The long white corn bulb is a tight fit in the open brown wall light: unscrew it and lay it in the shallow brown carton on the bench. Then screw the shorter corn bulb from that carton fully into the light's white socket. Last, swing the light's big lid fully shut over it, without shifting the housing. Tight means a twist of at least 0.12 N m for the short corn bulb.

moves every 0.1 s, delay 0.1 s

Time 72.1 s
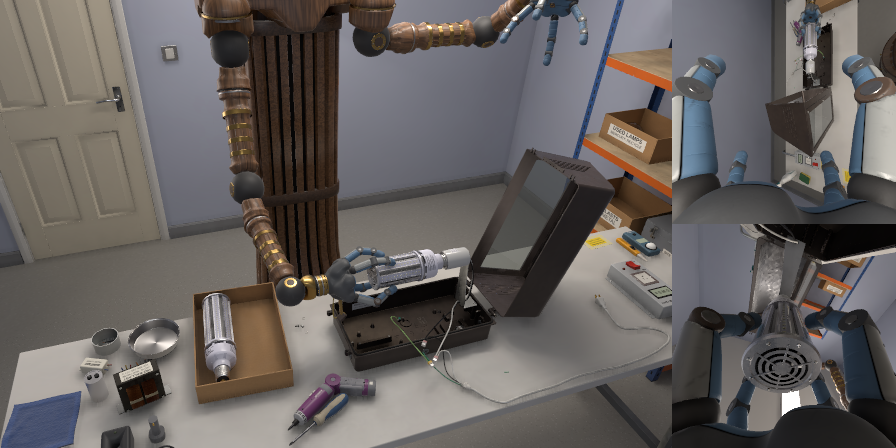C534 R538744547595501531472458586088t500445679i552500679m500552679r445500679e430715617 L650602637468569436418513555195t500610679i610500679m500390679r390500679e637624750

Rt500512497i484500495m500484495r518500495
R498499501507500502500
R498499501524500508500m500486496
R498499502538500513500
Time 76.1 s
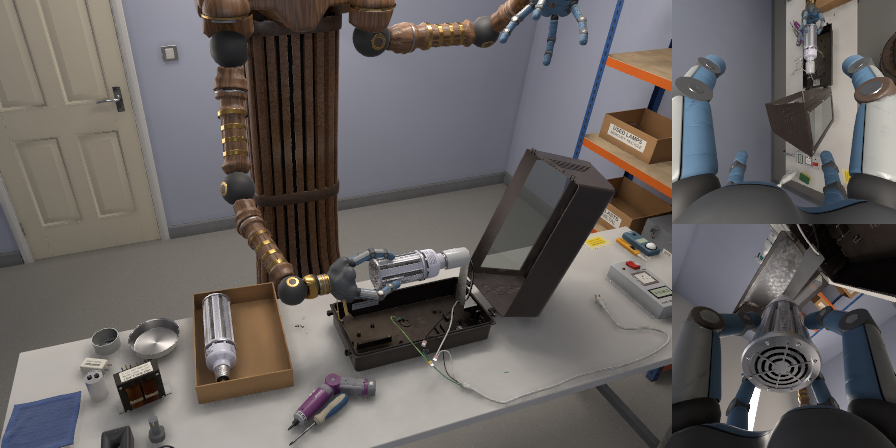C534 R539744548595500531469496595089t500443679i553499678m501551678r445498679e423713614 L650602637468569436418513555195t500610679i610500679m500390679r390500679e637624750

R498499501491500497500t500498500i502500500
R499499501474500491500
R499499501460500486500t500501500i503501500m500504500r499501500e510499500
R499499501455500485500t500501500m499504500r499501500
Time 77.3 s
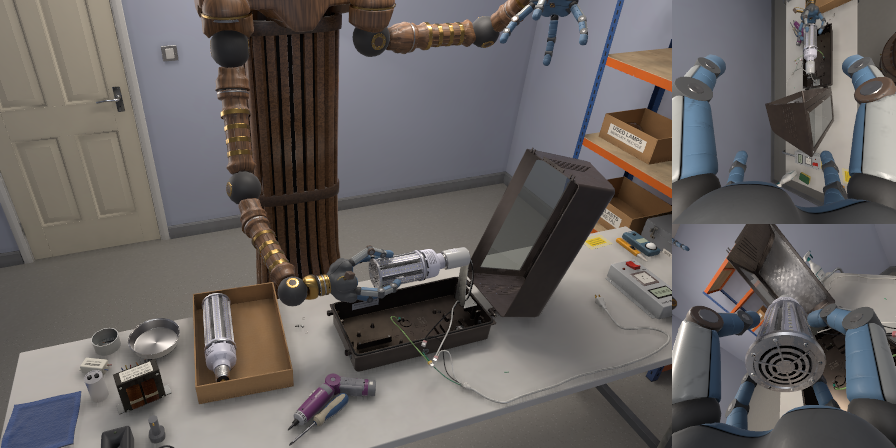C534 R539744548595500531507598480097t500442679i558500678m500558678r442500679e428714616 L650602637468569436418513555195t500610679i610500679m500390679r390500679e637624750

R499499501455500485500e502497496
R499499501455500484500
R498499501455500484500
R499499501455500485500
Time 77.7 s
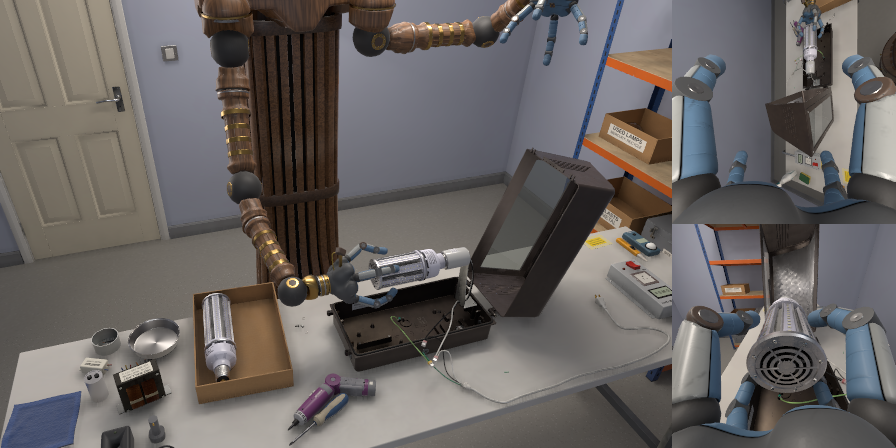C534 R539744548595499532526559423097t500442679i558500678m500558678r442500679e429714616 L650602637468569436418513555195t500610679i610500679m500390679r390500679e637624750

R499499501454500485500
R498499501454500485500
R498499501455500485500
R498499501455500485500e501497495
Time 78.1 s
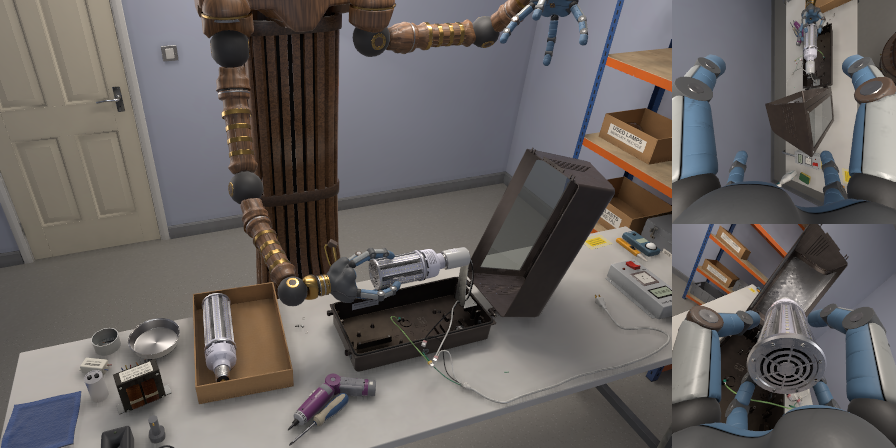C534 R539744547595500531531499405097t500442679i558500678m500558678r442500679e429714616 L650602637468569436418513555195t500610679i610500679m500390679r390500679e637624750

R499499501455499485500
R498498501455500485500
R499499501455500484500
R499499502455500485500
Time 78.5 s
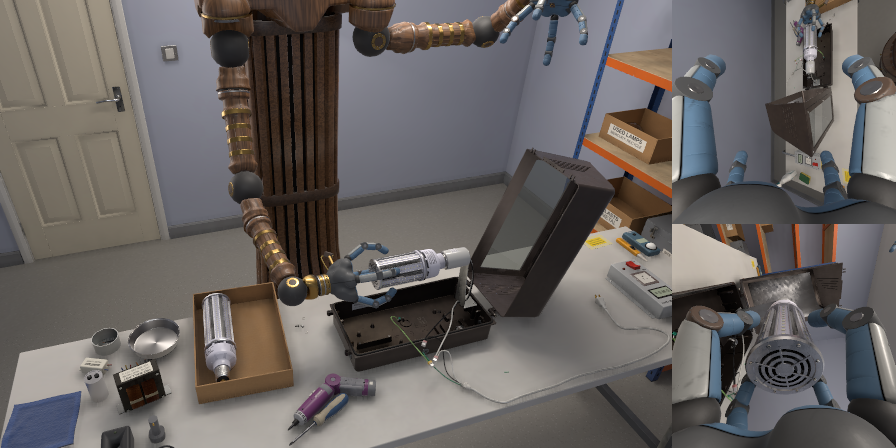C534 R539744548595500532521427436097t500442679i558500678m500558678r442500679e430714616 L650602637468569436418513555195t500610679i610500679m500390679r390500679e637624750

R499498501455500485500
R498499501455500485500
R498499500455500485500
R498499501454500485500e500498497
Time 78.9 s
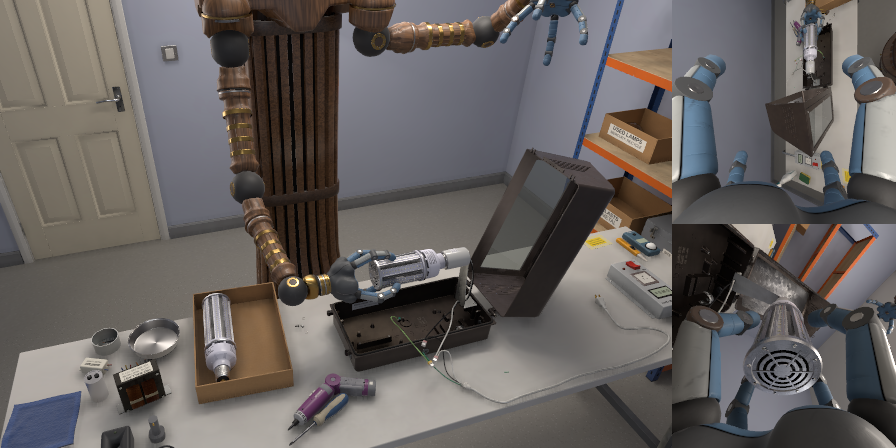C534 R539744548595500532501400498097t500442679i558500678m500558678r442500679e431714617 L650602637468569436418513555195t500610679i610500679m500390679r390500679e637624750

R499499501454500485500
R498499501455500485500
R498499501455500484500
R499499501455500484500
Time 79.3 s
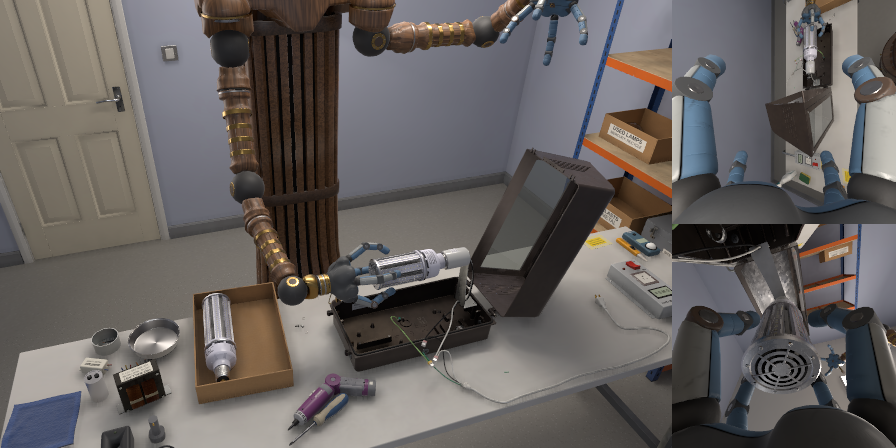C534 R539744548595500532480424562097t500442679i558500678m500558678r442500679e430714617 L650602637468569436418513555195t500610679i610500679m500390679r390500679e637624750

R499499501459500486500t500503500i497500500m500497500r503500500
R499499501475500492500t500505500i496500500m500496500r505500500
R498499501490500497500t500505500i496500500m500496500
Rt500499500i496500500m500496500r500501500
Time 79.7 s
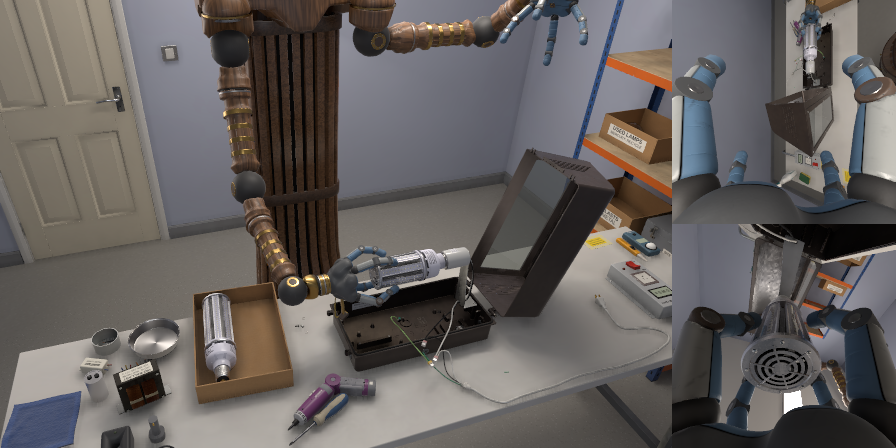C534 R539744548595501531472458586090t500445679i555500678m500555678r444500679e431714617 L650602637468569436418513555195t500610679i610500679m500390679r390500679e637624750

Rt500499500i496500501m500496501
Rt500506498i495500499m500495499r507500498
Rt500512497i489500497m500489497r515500497
R499498501504500501500t500515496i485500495m500485495r520500495
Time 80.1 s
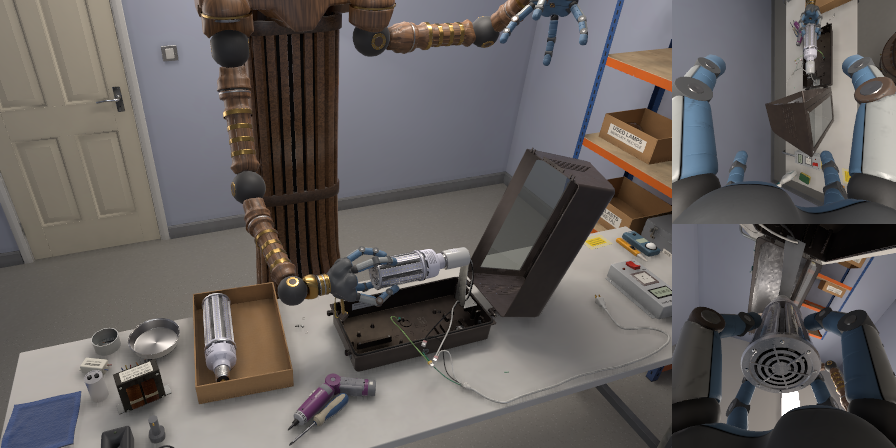C534 R539744548595501531472458586085t500445679i550500678m500550678r445500678e431714617 L650602637468569436418513555195t500610679i610500679m500390679r390500679e637624750

R498498501521500507500
R498499502537500512500e498498496
R498499502543500514500r517499496
R498499502544500515500
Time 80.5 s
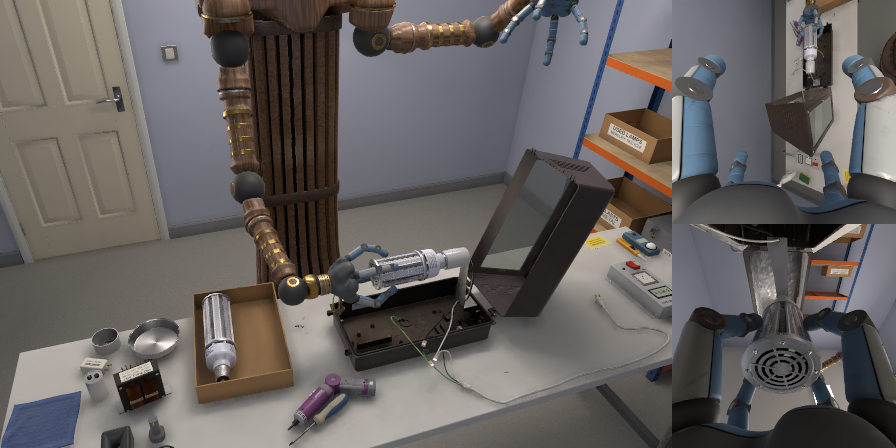C534 R539744548595500531481421558084t500446678i550500678m501550678r446501678e430715617 L650602637468569436418513555195t500610679i610500679m500390679r390500679e637624750

R499499502545500515500
R499500502545500515500
R498500502545499515500
R498500502545499515500
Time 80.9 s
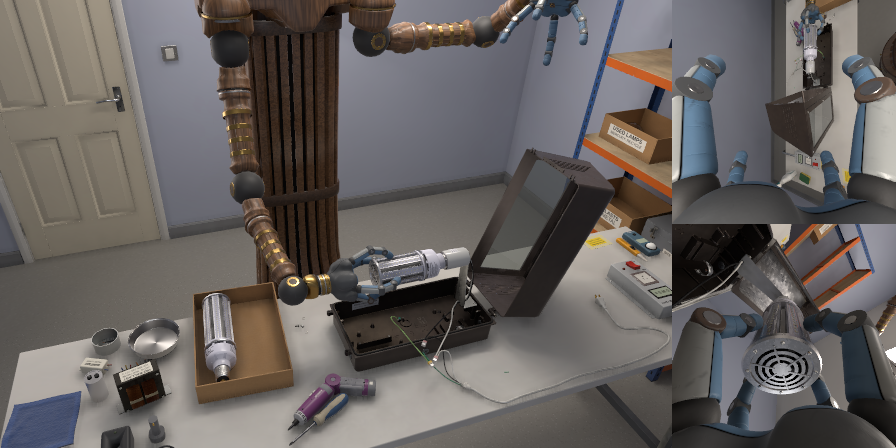C534 R539744547595500531502400494084t500447678i550500678m500550678r446501678e430714617 L650602637468569436418513555195t500610679i610500679m500390679r390500679e637624750

R499500502545499515500
R499500503544499515500t500512497r518498495e499497494
R498500503544499515500
R498500503545499515500
